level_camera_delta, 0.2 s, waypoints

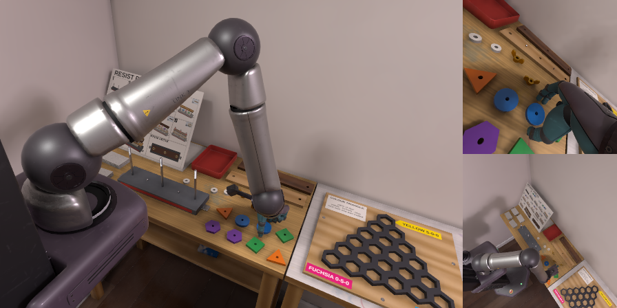R 158 685 640, 0 100 0, 42 0 91, 56, tips 15 11 124, 24 83 126, 6 82 125, -10 40 66, -21 39 59. Base. Camera 700, 5 56 83, 100 -8 0

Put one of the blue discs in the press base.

R500505500500500500501t500500500i500500500m500500500r500500500l500500500 B500500500
